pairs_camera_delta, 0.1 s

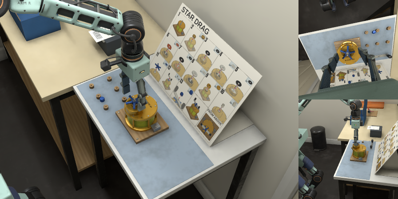R -50 -9 1230, -1 65 76, -58 -62 52, 76. Base. Camera 1857, 1 -65 -76

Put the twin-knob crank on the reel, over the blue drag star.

position x=+0 y=-17 z=-6 rotation rx=+0.0 ry=-1.9 rz=-2.3 | base forward=+0 left=+0 turn_left=+0.0
